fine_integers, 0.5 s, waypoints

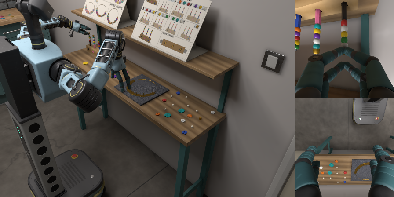R 251 -349 1072, 0 0 -100, 0 100 0, 112, tips 19 -66 131, 19 66 131, -19 66 131, -19 -66 131. L 633 556 972, 84 -26 -47, 29 96 0, 0, tips 18 6 128, 19 -7 129, -19 -6 130, -19 4 131. Base. Camera -330 -1190 1706, 55 60 -58, 74 -68 1
25077,-34884,107194,-39,-31389,-46,11170,1852,-6587,13115,1857,6571,13121,-1857,6572,13121,-1857,-6575,13119,63343,55611,97188,3055,20469,-1851,0,1848,559,12804,1857,-741,12864,-1857,-557,13021,-1857,399,13051,0,0,0

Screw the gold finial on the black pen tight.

25075,-34973,107161,9,-31411,22,11170,1852,-6583,13117,1857,6567,13123,-1857,6567,13123,-1857,-6567,13123,63326,55558,97173,3281,20361,-1984,0,1816,-1060,11844,1857,2007,10965,-1857,2456,10783,-1857,-2718,10705,12,-25,-4
